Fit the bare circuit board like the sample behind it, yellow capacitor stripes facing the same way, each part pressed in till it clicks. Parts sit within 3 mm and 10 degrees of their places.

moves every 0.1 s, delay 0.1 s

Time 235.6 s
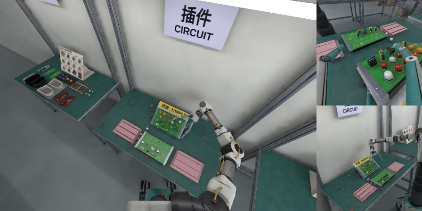C554 R542755372428562467487534593175t500404700i584549700m416548700e606694306

R496502497
hold
hold
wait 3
R500499499
hold
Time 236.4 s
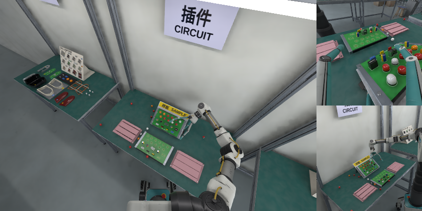C554 R540757371428561467487534593175t500404700i584549700m416548700e606695305

hold
hold
R502499495
R504499492
R507499488
R508498487
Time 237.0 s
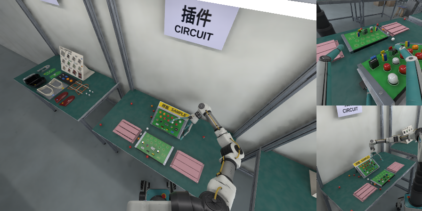C554 R541757370428561467487534593175t500404700i584549700m416548700e607695304

R509498486
R508498486
R508499486
R508499486
R509499485
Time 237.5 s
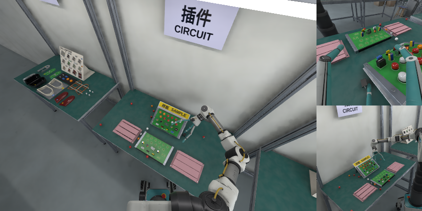C554 R545757365428561467487534593175t500404700i584549700m416548700e612695299

R508499485
R507498487
R505498490
R502497495
R498494501
